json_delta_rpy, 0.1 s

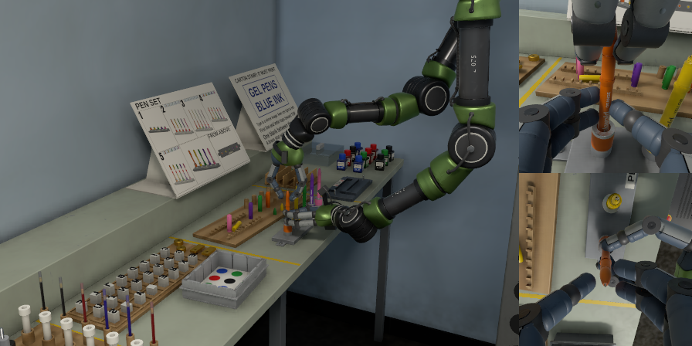R 516 175 988, 0 0 -100, -98 -20 0, 17, tips 0 -18 145, 12 16 146, -12 16 147. L 508 168 925, 99 -1 -17, 0 -100 0, 7, tips 0 11 145, 12 -12 147, -12 -12 146. Base. Camera -114 1621 1545, 42 -85 -30, -90 -44 0

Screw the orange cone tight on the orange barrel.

{"right": {"position": {"x": -1.2, "y": -0.1, "z": -0.3}, "grip": 0.09, "thumb": {"thumb_x": 0.0, "thumb_y": 5.1, "thumb_z": 0.0}, "index": {"index_x": 0.0, "index_y": -4.1, "index_z": 0.1}, "middle": {"middle_x": 0.0, "middle_y": -4.5, "middle_z": 0.0}}, "left": {"grip": 0.00, "index": {"index_x": 0.0, "index_y": 1.0, "index_z": -0.4}, "middle": {"middle_x": 0.0, "middle_y": 1.5, "middle_z": -0.6}}}
